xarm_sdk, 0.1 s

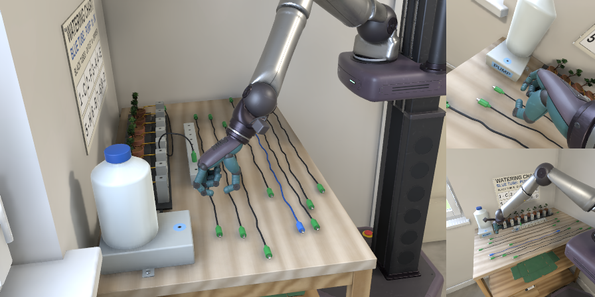R 603 449 925, -1 20 -98, 100 8 1, 11, tips 17 28 106, 17 65 108, 6 43 74, -10 41 66, -22 39 60. Base. Camera 682 1354 1493, -9 -89 -44, -99 13 -5
arm.set_servo_cartesian([603.3, 449.0, 924.8, 179.7, -11.3, 94.7])
arm.set_gripper_position(100)
arm.move_thumb(17.1, 28.1, 106.2)
arm.move_index(17.4, 65.4, 107.9)
arm.move_middle(6.4, 43.4, 74.0)
arm.move_ring(-10.1, 40.6, 65.6)
arm.move_little(-21.5, 39.0, 59.6)
base.move(0.0, 0.0, 0.0)

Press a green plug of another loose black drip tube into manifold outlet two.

arm.set_servo_cartesian([600.0, 482.8, 902.5, 179.9, -21.1, 90.1])
arm.set_gripper_position(104)
arm.move_thumb(17.0, 27.5, 106.1)
arm.move_index(17.2, 65.6, 107.8)
arm.move_middle(6.3, 44.0, 74.1)
arm.move_ring(-10.2, 40.5, 65.7)
arm.move_little(-21.1, 39.1, 59.2)
base.move(0.1, 0.0, 0.0)
